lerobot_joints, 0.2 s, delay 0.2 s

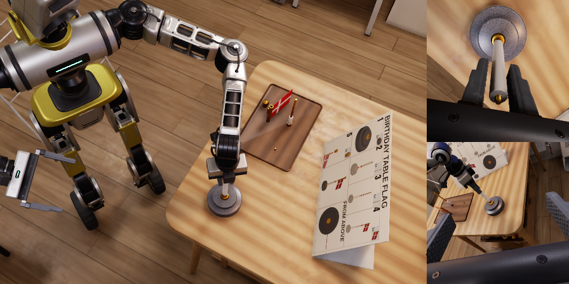R joints 29 74 -16 136 -87 43 15, 400 -147 408, 52 75 -40, 70 -65 -30, 110. L joints 71 46 -78 84 -103 86 -164, 501 263 166, 0 0 -100, 37 93 0, 24. Torso joints 462. Camera 982 -79 1434, -42 26 -87, 51 86 1
{"right_j1.pos": 28.6, "right_j2.pos": 73.6, "right_j3.pos": -16.5, "right_j4.pos": 136.1, "right_j5.pos": -87.0, "right_j6.pos": 43.1, "right_j7.pos": 15.2, "right_grip.pos": 100, "left_j1.pos": 70.9, "left_j2.pos": 45.9, "left_j3.pos": -78.4, "left_j4.pos": 84.2, "left_j5.pos": -102.9, "left_j6.pos": 86.3, "left_j7.pos": -164.4, "left_grip.pos": 22, "t1.pos": 462.3}

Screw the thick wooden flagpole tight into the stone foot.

{"right_j1.pos": 28.6, "right_j2.pos": 73.5, "right_j3.pos": -16.5, "right_j4.pos": 136.1, "right_j5.pos": -87.0, "right_j6.pos": 43.0, "right_j7.pos": 15.2, "right_grip.pos": 100, "left_j1.pos": 70.0, "left_j2.pos": 45.8, "left_j3.pos": -77.5, "left_j4.pos": 84.3, "left_j5.pos": -103.6, "left_j6.pos": 86.5, "left_j7.pos": -148.1, "left_grip.pos": 22, "t1.pos": 462.3}
